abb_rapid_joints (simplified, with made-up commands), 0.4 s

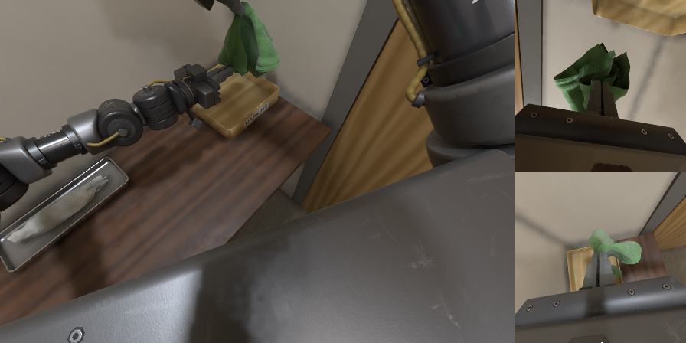R joints 129 -13 -139 75 -80 25 -140, 627 -161 332, 30 -56 -77, -88 -47 0, 2. L joints 68 20 -90 96 2 -17 69, 603 -116 203, 47 -87 -15, 88 48 1, 2. Torso joints 725. Base. Camera 110 -21 601, 43 -16 -89, -34 -94 0
T_ROB_R: MoveAbsJ [128.9,-12.9,-139.0,74.8,-79.5,25.0,-139.6], v10, fine, tool0;
T_ROB_R: g_MoveTo 2.3;
T_ROB_L: MoveAbsJ [67.5,19.7,-89.7,96.4,2.0,-16.6,69.3], v10, fine, tool0;
T_ROB_L: g_MoveTo 1.8;
Set_torso [724.8];
Set_base [0.0,0.0,0.0];

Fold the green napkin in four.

T_ROB_R: MoveAbsJ [129.0,-12.9,-138.9,74.9,-79.6,25.1,-139.6], v10, fine, tool0;
T_ROB_R: g_MoveTo 3.1;
T_ROB_L: MoveAbsJ [67.4,19.6,-89.7,96.2,2.0,-16.3,69.4], v10, fine, tool0;
T_ROB_L: g_MoveTo 3.0;
Set_base [-0.1,0.0,0.0];
